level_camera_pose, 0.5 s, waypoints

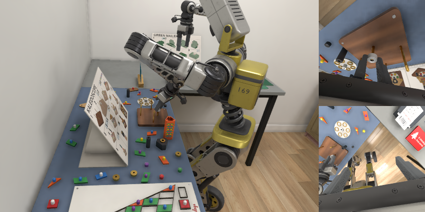R 164 340 1305, 0 100 0, 48 0 88, 110. L 49 608 1051, -36 90 25, -58 -1 -81, 22. Base. Camera 675, 4 49 87, 100 -9 0
R541585576500600500548500588110 L512652513464590525442499419022 B500500500

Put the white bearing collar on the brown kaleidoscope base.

L512660513465590526442500419019 B499500500
